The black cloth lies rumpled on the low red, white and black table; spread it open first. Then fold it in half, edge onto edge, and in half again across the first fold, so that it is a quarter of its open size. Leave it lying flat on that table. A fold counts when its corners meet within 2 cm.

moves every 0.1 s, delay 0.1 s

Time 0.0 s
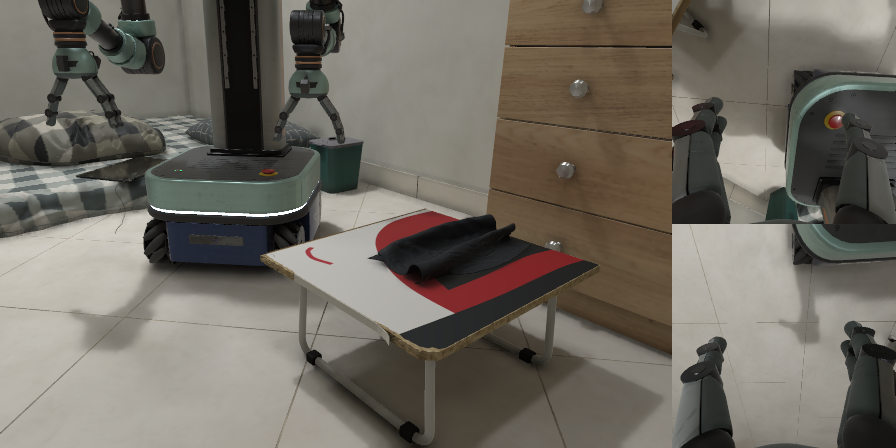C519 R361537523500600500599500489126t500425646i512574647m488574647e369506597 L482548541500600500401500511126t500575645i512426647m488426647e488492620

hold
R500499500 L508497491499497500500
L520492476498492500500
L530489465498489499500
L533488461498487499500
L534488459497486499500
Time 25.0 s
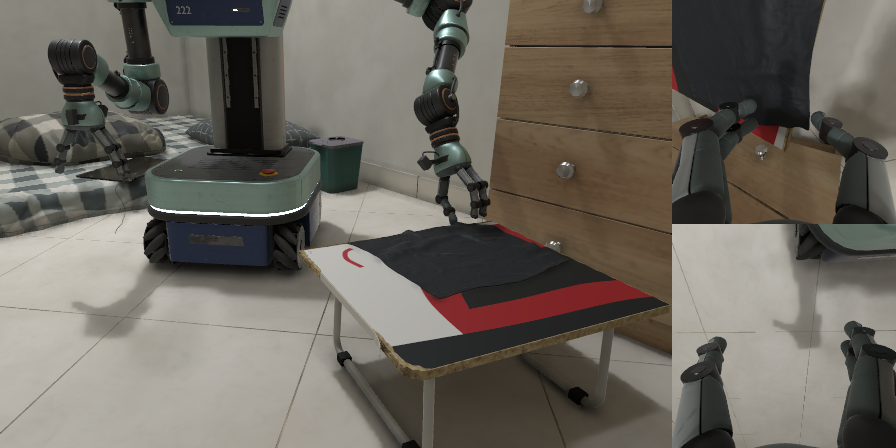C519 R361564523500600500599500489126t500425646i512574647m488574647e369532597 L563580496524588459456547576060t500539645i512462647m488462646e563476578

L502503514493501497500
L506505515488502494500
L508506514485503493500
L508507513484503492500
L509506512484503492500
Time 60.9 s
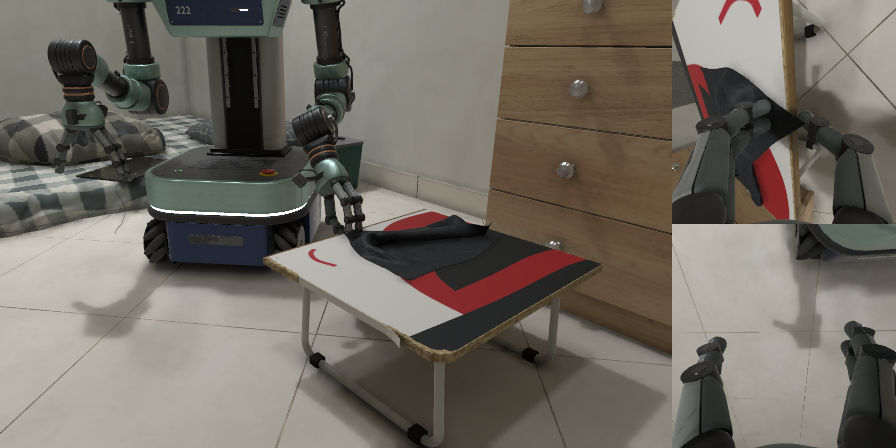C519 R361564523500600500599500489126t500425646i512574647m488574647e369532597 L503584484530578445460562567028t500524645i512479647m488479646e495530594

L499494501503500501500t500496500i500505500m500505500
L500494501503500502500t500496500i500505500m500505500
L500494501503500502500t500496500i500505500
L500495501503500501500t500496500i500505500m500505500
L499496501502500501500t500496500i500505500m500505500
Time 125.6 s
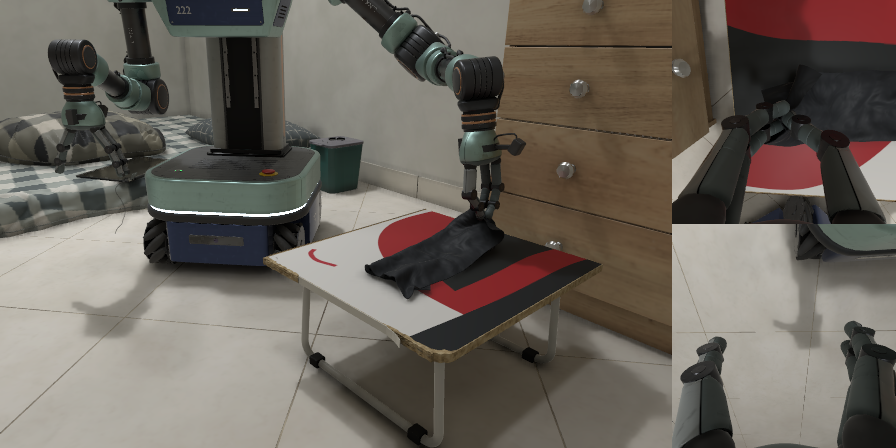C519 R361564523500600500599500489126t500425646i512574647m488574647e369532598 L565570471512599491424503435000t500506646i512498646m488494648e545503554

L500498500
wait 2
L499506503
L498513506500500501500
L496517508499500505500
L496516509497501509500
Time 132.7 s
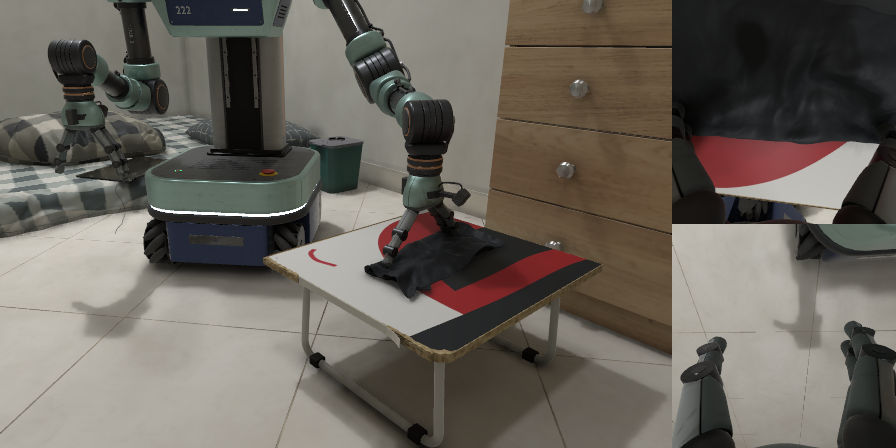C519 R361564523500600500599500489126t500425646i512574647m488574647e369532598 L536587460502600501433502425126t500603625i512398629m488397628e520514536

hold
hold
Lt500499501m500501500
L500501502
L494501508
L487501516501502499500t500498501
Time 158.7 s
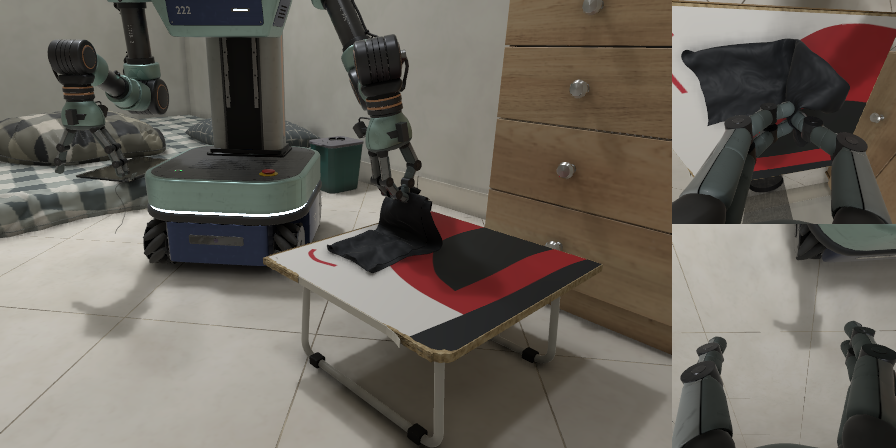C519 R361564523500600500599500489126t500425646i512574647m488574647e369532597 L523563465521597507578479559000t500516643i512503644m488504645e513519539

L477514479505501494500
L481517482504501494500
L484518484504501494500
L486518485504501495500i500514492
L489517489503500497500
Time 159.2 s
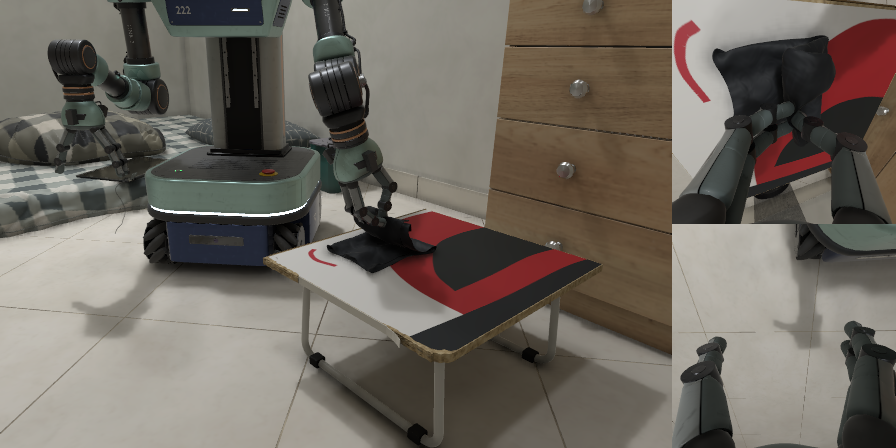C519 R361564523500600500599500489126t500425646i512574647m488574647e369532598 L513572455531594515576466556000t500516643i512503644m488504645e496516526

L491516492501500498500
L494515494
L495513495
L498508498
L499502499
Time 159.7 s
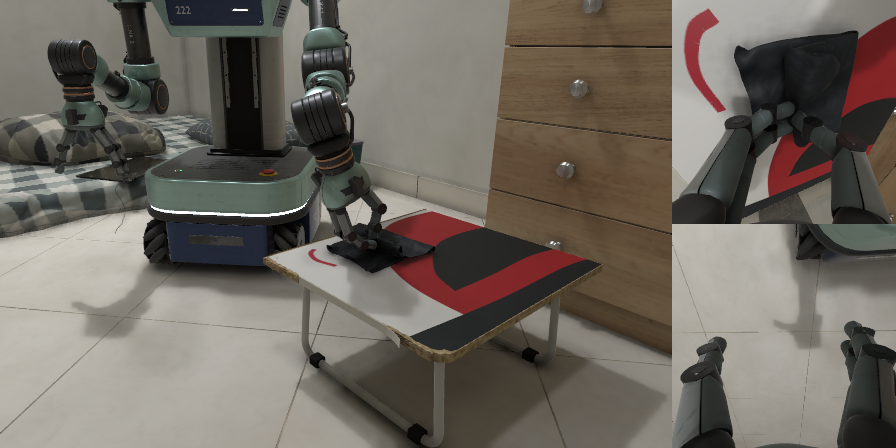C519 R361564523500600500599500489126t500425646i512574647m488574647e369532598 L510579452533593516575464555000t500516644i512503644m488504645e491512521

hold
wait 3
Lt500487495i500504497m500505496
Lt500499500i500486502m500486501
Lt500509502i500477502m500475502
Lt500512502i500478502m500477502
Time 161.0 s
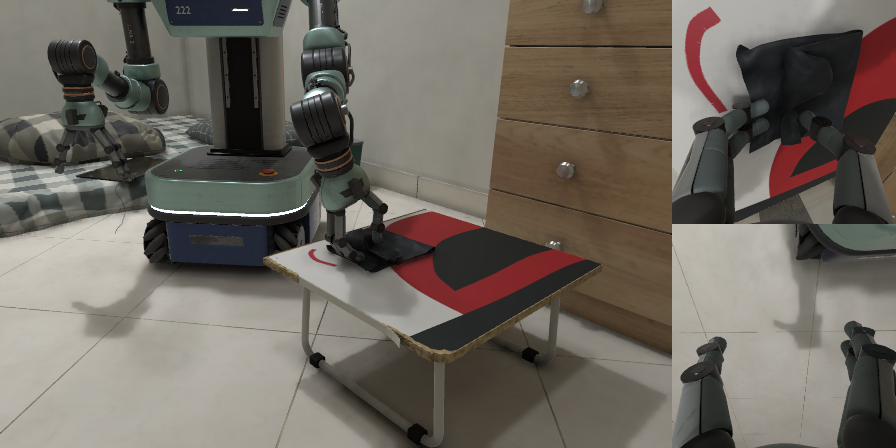C519 R361564523500600500599500489126t500425646i512574647m488574647e369532598 L510579452533593516575464555034t500526645i512475646m488475646e491512521

L501486501498500505500
L501475501496500510500
L501480501496500508500
hold
hold
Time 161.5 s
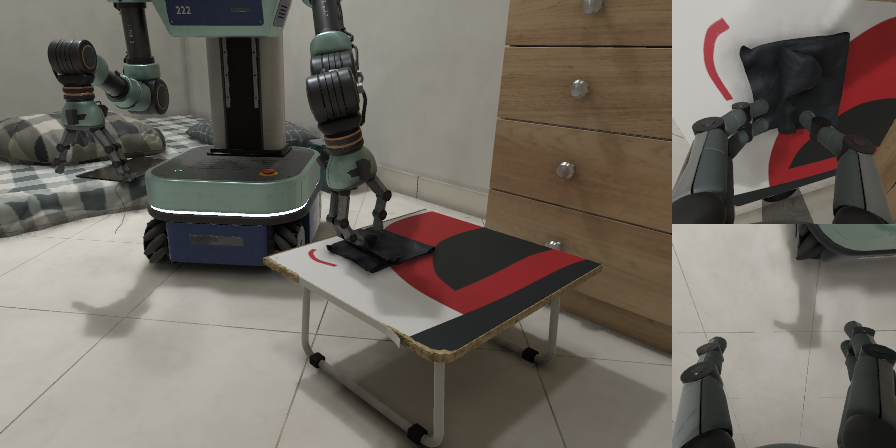C519 R361564523500600500599500489126t500425646i512574647m488574647e369532598 L510573452524596512578474557034t500526645i512475646m488475646e496515524

L500499500
L501498501t500505500i500495500m500495500
L504494505496499506500t500511500i500489500m500489500
L507491510492499512500
L509492515490499514500
L509495517490498515500
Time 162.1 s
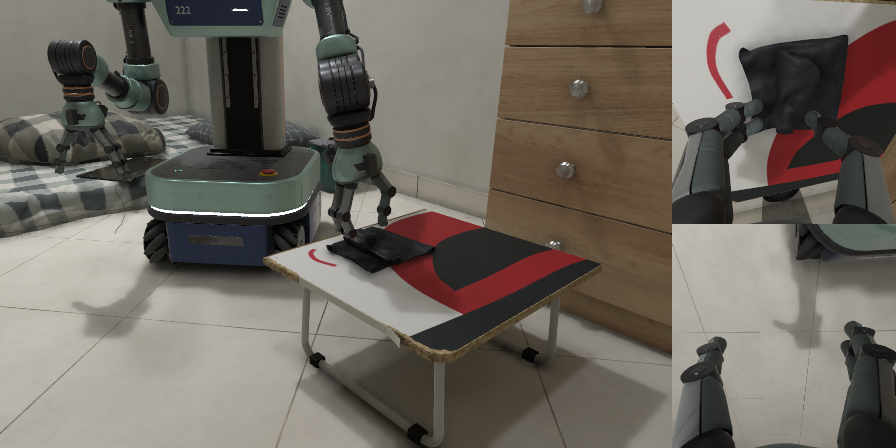C519 R361564523500600500599500489126t500425646i512574647m488574647e369532598 L512571455513599505580487559052t500536645i512466646m488466646e506518533

L510498518490498516500
L510498517490499516500
L510498517490499515500
L510498517490498515500
L509499518490498516500
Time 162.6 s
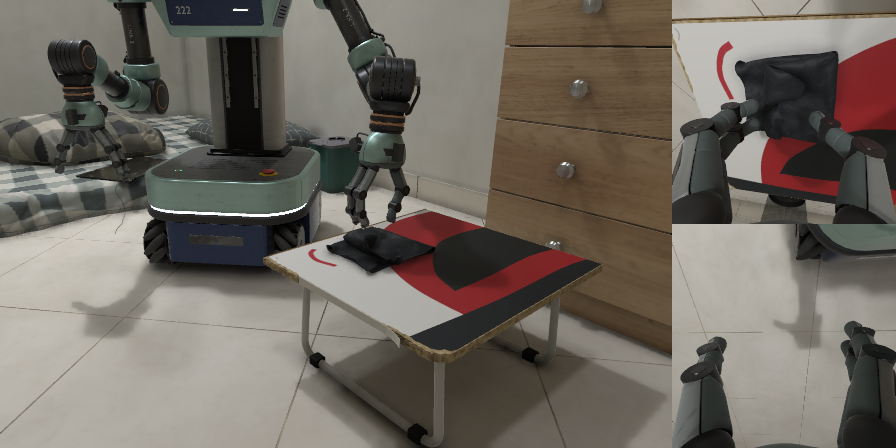C519 R361564523500600500599500489126t500425646i512574647m488574647e369532598 L516570463486598486577519560055t500537645i512465646m488464646e530516552

L509499517490499516500
L509499517489499516500
L508498515490498515500
L506498510494498510500
hold
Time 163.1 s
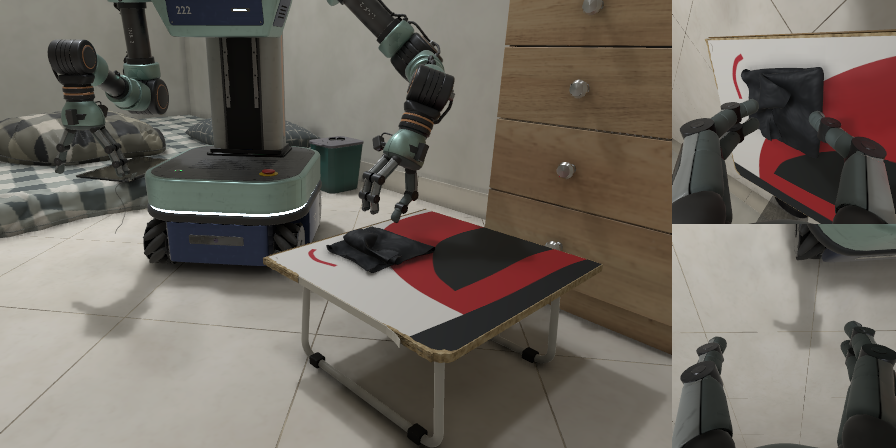C519 R361564523500600500599500489126t500425646i512574647m488574647e369532597 L520569471462587469566549557056t500537645i512464646m488464646e548504568

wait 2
L500499501
hold
L498500500
L492505495
L486510489
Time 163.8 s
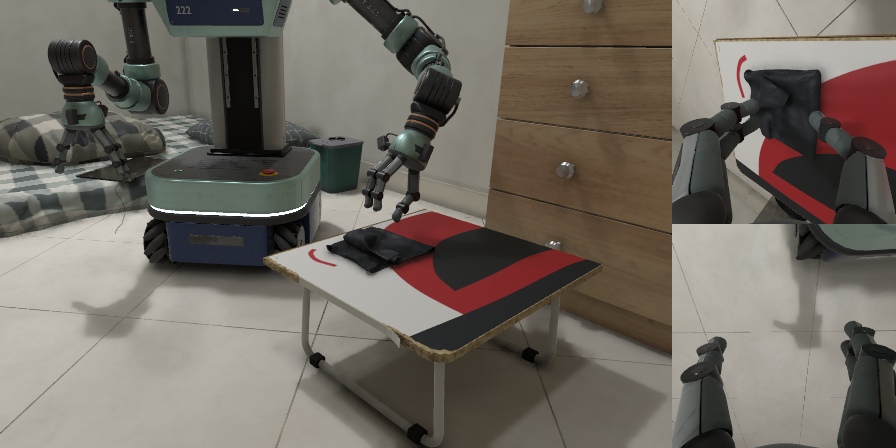C519 R361564523500600500599500489126t500425646i512574647m488574647e369532597 L520570471460586468565551556056t500537645i512464646m488464646e546505567

L483511486
L483509487
L485506489
L487504491
L488502491
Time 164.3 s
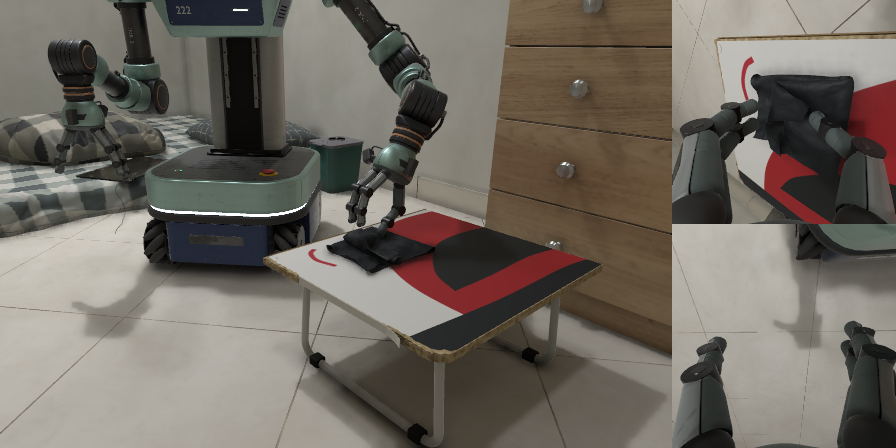C519 R361564523500600500599500489126t500425646i512574647m488574647e369532597 L512575465460586468565551556056t500537645i512464646m488464646e535515561

L489499492
L490496493
L491493494
L491490495501500499500
L492488495502500497500
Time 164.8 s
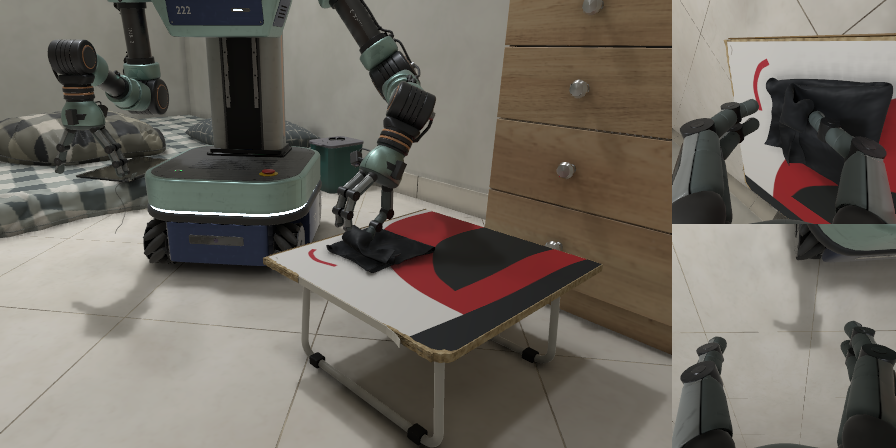C519 R361564523500600500599500489126t500425646i512574647m488574647e369532597 L506574461461586469565550557056t500537645i512464646m488464646e530517558

L490489494506500492500
L487492492509501489500
L486493491507500491500
L487494491
L492496495
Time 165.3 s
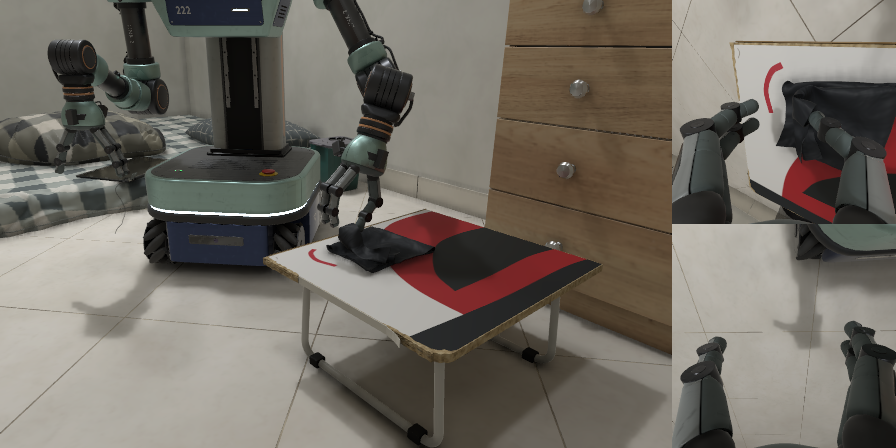C519 R361564523500600500599500489126t500425646i512574647m488574647e369532597 L500570457472594478571535561056t500537645i512464646m488464646e519521548

hold
hold
hold
hold
hold
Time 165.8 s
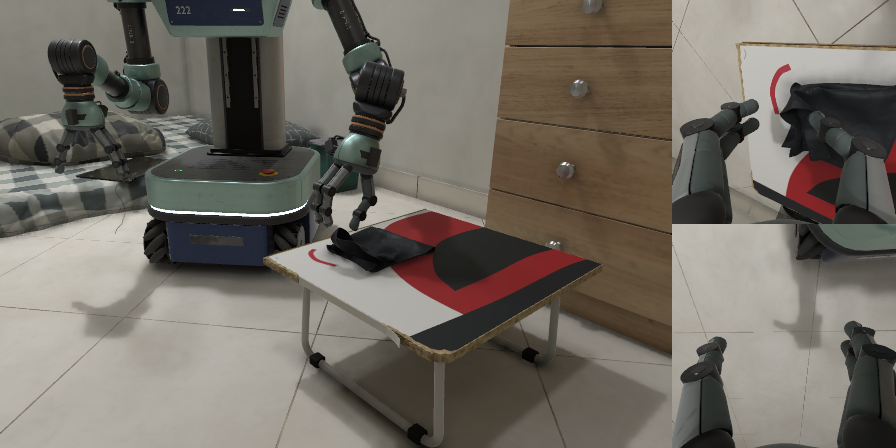C519 R361564523500600500599500489126t500425646i512574647m488574647e369532598 L499570456472594478571535561056t500537645i512464646m488464646e519521548

hold
hold
hold
hold
hold
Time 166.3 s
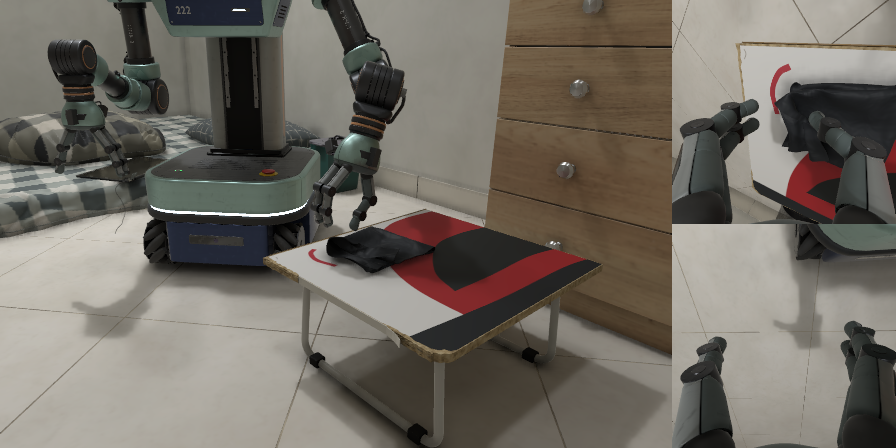C519 R361564523500600500599500489126t500425646i512574647m488574647e369532598 L499570456472594478571535561056t500537645i512464646m488464646e519521548

hold
hold
L518500498498495499500
L536501497496490498500
L542503497496487498500
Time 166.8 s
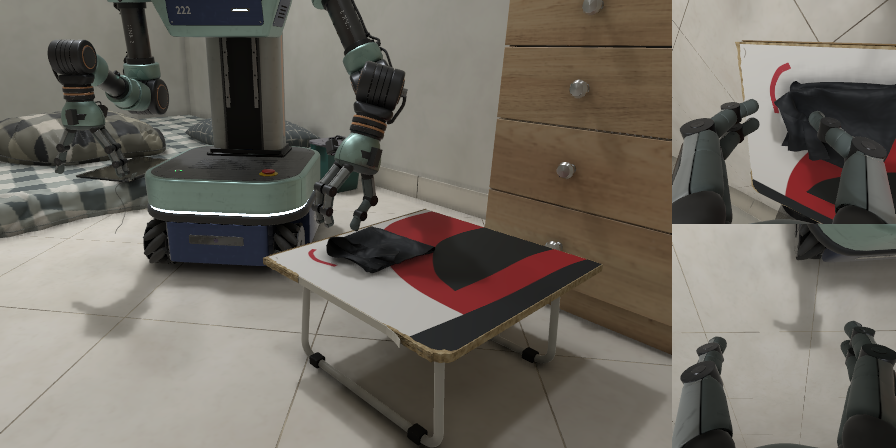C519 R361564523500600500599500489126t500425646i512574647m488574647e369532597 L504570455475593475568536564056t500537645i512464646m488464646e523519550

L536505496496488499500
L523510493497493499500
L511515490
L500513487
L493507485
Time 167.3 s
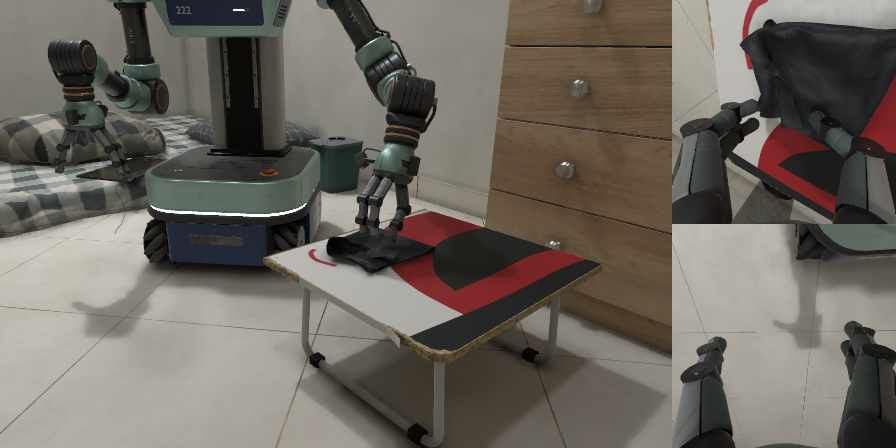C519 R361564523500600500599500489126t500425646i512574647m488574647e369532598 L517575451480593468560538570056t500537645i512464646m488464646e525518549

L489502484
L487500483
L487499483
L487498483
L487498483500499500500
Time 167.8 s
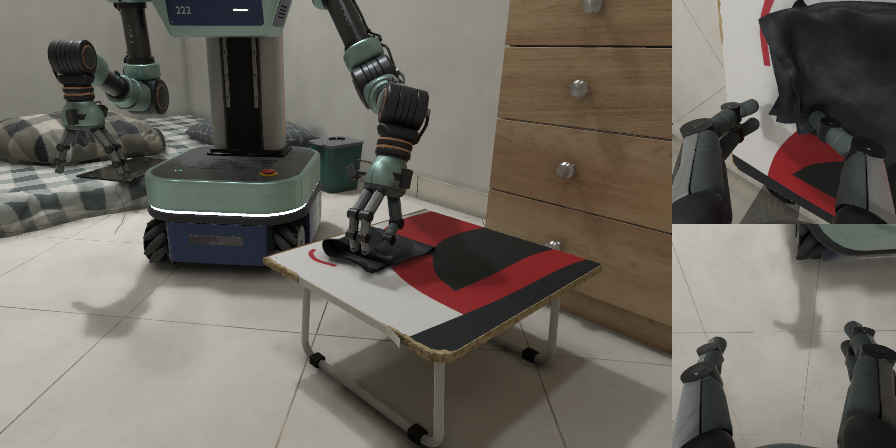C519 R361564523500600500599500489126t500425646i512574647m488574647e369532598 L512577442480593468560538570056t500537645i512464646m488464646e517518539

L488498483
L488499483
L489499485
L493499491
hold
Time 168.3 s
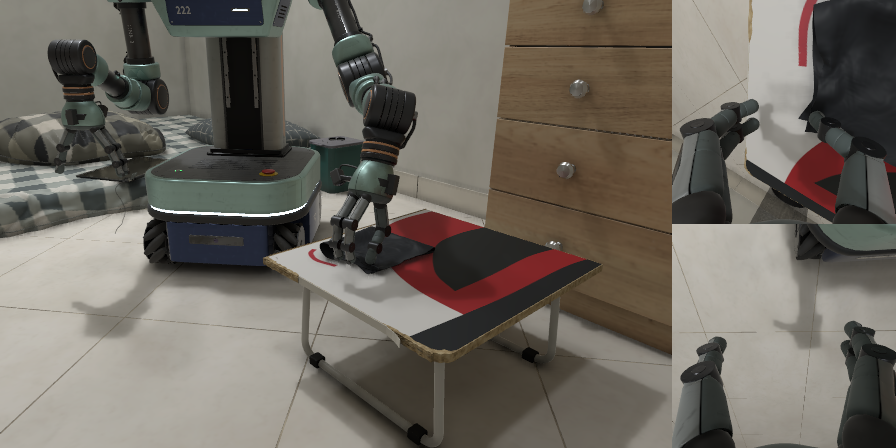C519 R361564523500600500599500489126t500425646i512574647m488574647e369532598 L505577434480593468560537571056t500537645i512464646m488464646e510516531

hold
hold
hold
L500486500
L500475500
L500480500
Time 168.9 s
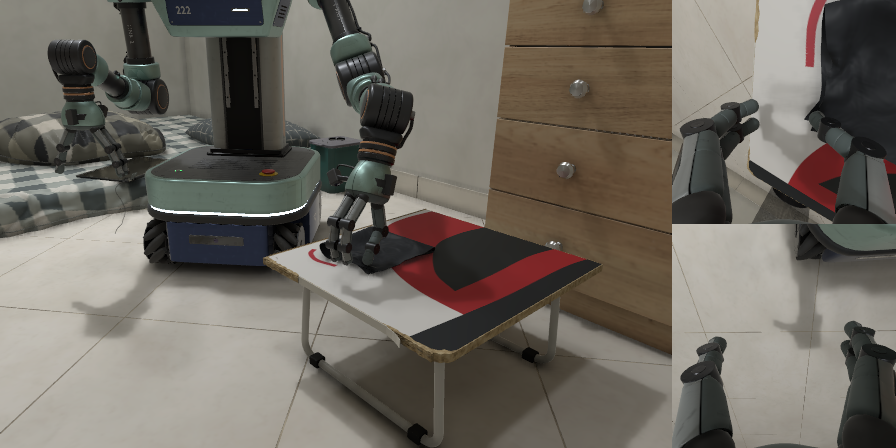C519 R361564523500600500599500489126t500425646i512574647m488574647e369532598 L505574434480593468560538571056t500537645i512464646m488464646e511516532

L500493501
L500498500
hold
hold
hold
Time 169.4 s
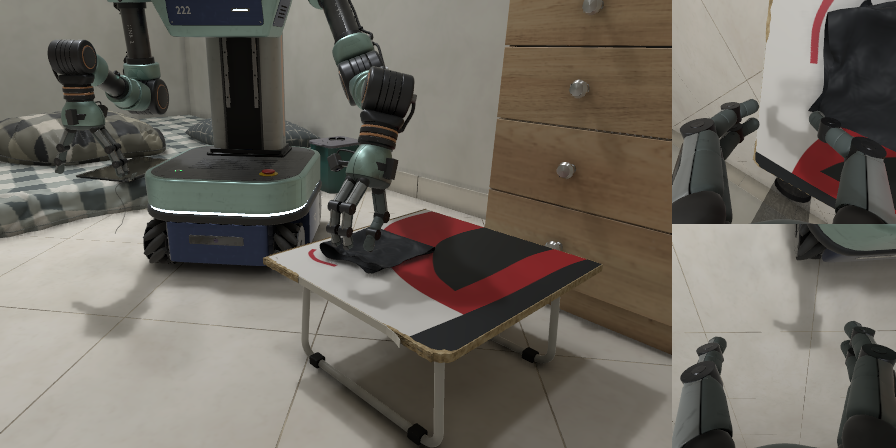C519 R361564523500600500599500489126t500425646i512574647m488574647e369532598 L505570434480593468560537571056t500537645i512464646m488464646e512515532

L496498515502503496500t500509500i500491500m500491500
L493496529505507493500t500514500i500485500m500486500
L492496535506508491500i500487500
L493497534506508491500
L495500534507508492500i500497500
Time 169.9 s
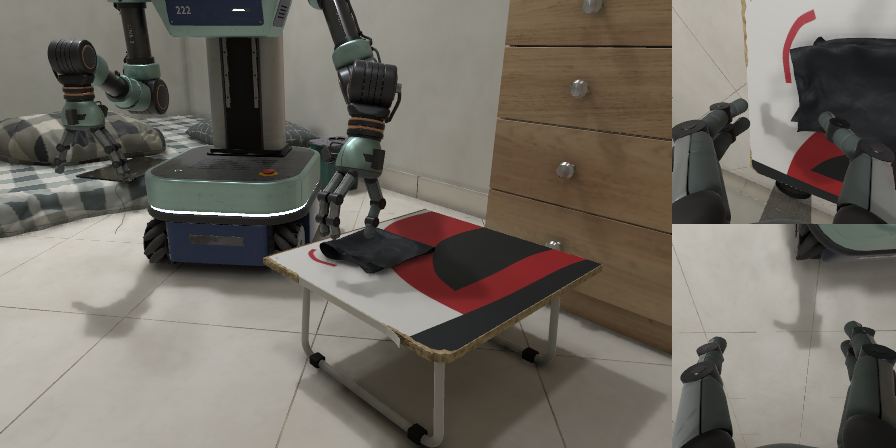C519 R361564523500600500599500489126t500425646i512574647m488574647e369532598 L503569447488596476571525566082t500550645i512451646m488451646e511520540

L497501533507508493500
L498502532508508494500
L498504532508508494500
L499505531508508494500
L499504529508508495500
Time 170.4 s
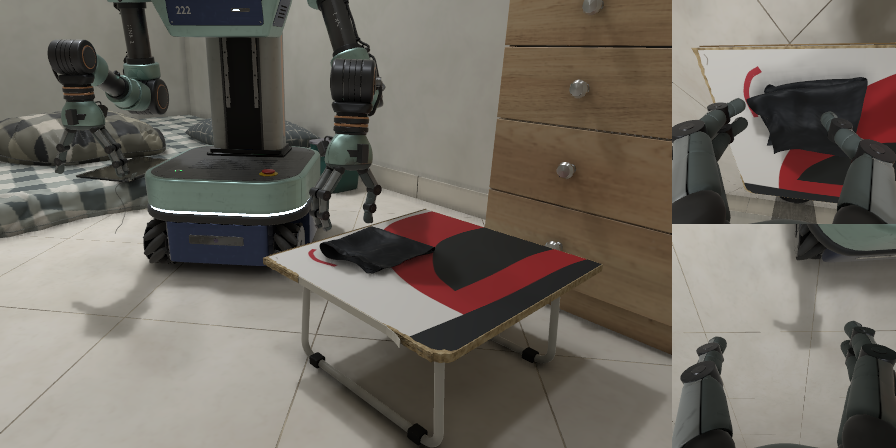C519 R361564523500600500599500489126t500425646i512574647m488574647e369532598 L502571464498600491582507557083t500551645i512450646m488450646e510524548

L500502519505505497500
hold
hold
hold
hold
L497506505503498498500
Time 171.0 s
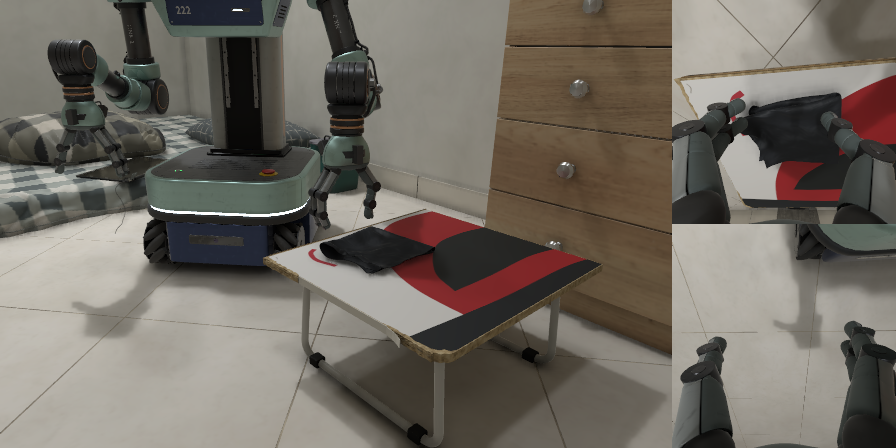C519 R361564523500600500599500489126t500425646i512574647m488574647e369532598 L502572469500600495584502554083t500551645i512450646m488450646e509525550

L496513509506497497500
L499514504505498497500
L504511497
L505509494500500500500
L505508495
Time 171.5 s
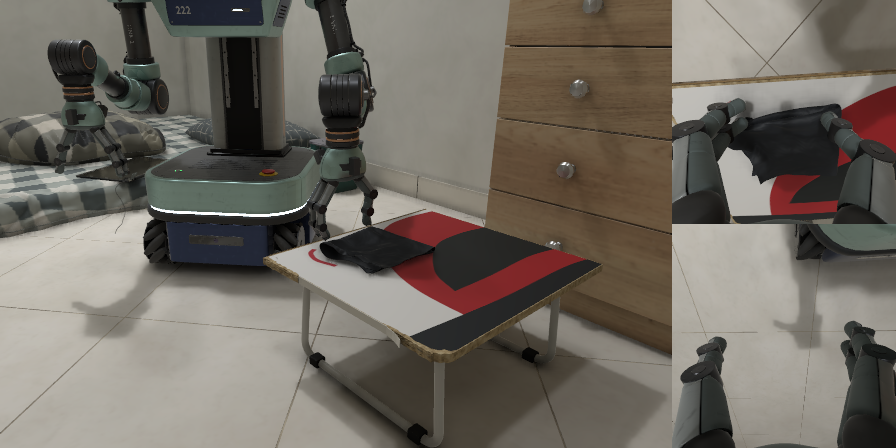C519 R361564523500600500599500489126t500425646i512574647m488574647e369532598 L502578470504600502583496556083t500551645i512450646m488450646e505526548

L503507497
L501507500
L500504500
hold
hold
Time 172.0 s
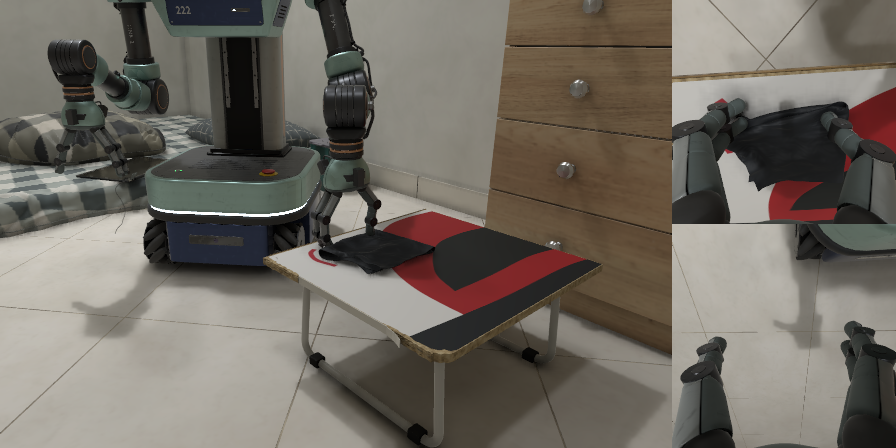C519 R361564523500600500599500489126t500425646i512574647m488574647e369532598 L503582469503600501583497556083t500551645i512450646m488450646e505526547

Lt500506500
Lt500508500
Lt500508500
Lt500506500
hold
hold
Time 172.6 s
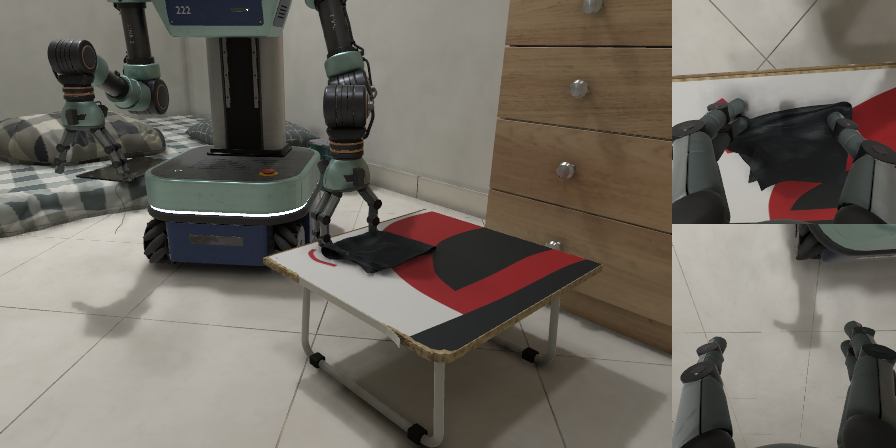C519 R361564523500600500599500489126t500425646i512574647m488574647e369532598 L503582469503600501583497556092t500560645i512450646m488450646e506526548

hold
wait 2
L499491501
L498482501501499500500
L497479497503495500500
L496482493506491499500
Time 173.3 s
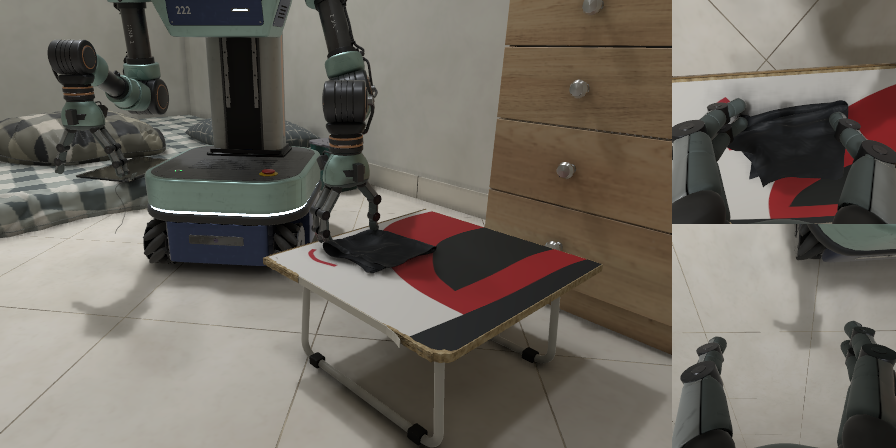C519 R361564523500600500599500489126t500425646i512574647m488574647e369532597 L503577469503600502582496557093t500561645i512450646m488450646e506525546

L495485491508489499500
L495487491509488500500
L495488490509488500500
L495490491508489500500
L496493495505493500500
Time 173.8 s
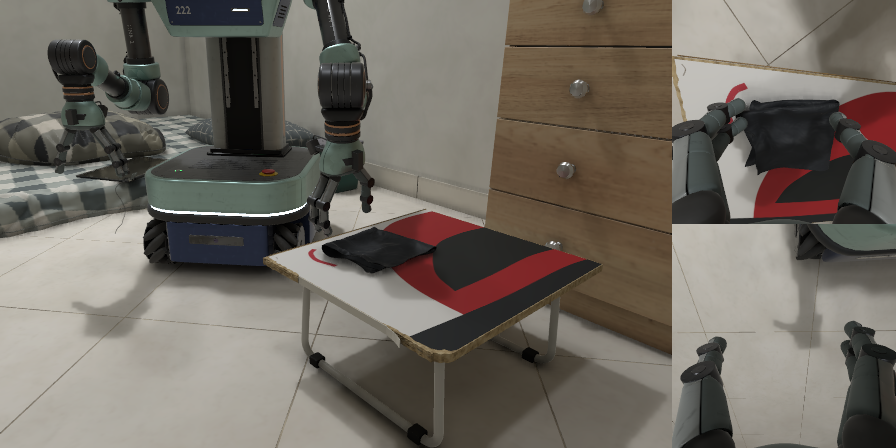C519 R361564523500600500599500489126t500425646i512574647m488574647e369532598 L500571465502598518569486571093t500561645i512450646m488450646e501519532

hold
hold
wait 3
L501500500
hold
hold
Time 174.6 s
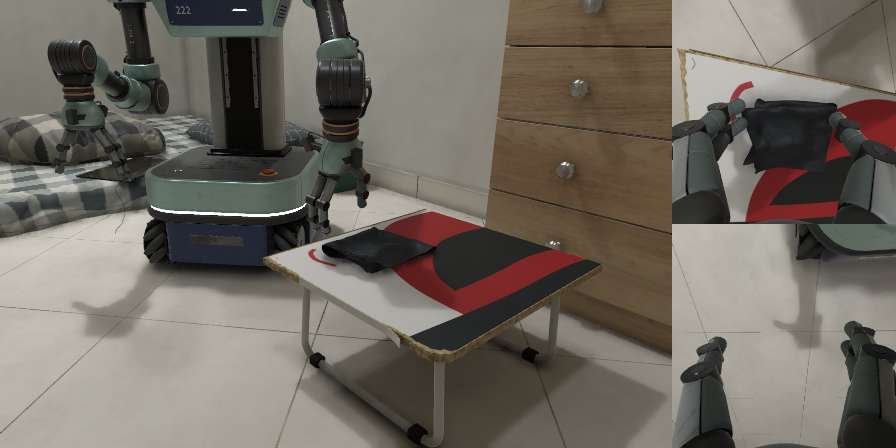C519 R361564523500600500599500489126t500425646i512574647m488574647e369532598 L500570464501598521566484574093t500561645i512450646m488450646e500518531

hold
L502500501498507500500
L503502501497514501500
L503503502497517502500
L503502502497517502500
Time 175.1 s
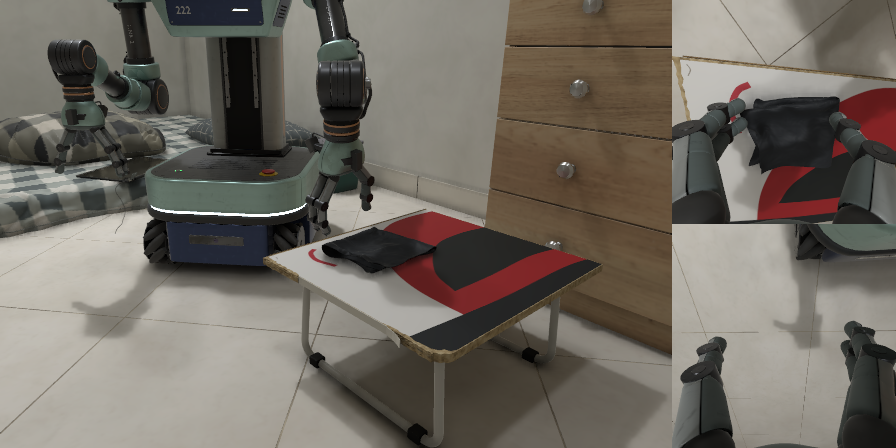C519 R361564523500600500599500489126t500425646i512574647m488574647e369532598 L501571464503598518577487562093t500561645i512450646m488450646e501520533

L504502502496517501500
L504503502496518501500
L503503502497518502500
L503502502497517502500
L503502502496517501500
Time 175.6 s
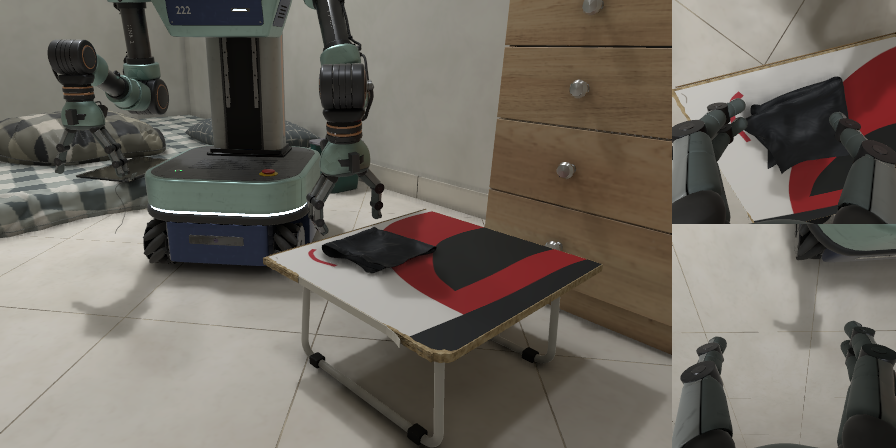C519 R361564523500600500599500489126t500425646i512574647m488574647e369532598 L503573465504599510593493536093t500561645i512450646m488450646e503522538

L504502502496517501500
L504504502497517502500
L505505500497517502500
L505509497497516502500
L506511495497514501500
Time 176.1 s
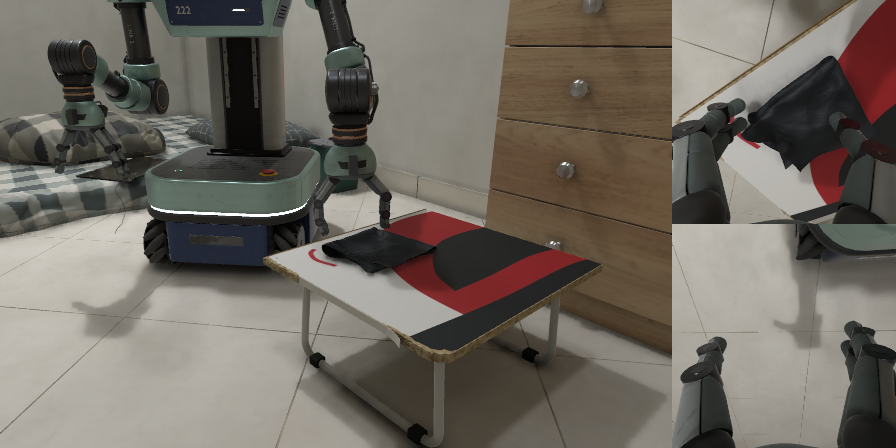C519 R361564523500600500599500489126t500425646i512574647m488574647e369532598 L505576465503600503600497506093t500561645i512450646m488450646e506523542

L506511495498509501500
L506510496
L504509497
L502509498
hold
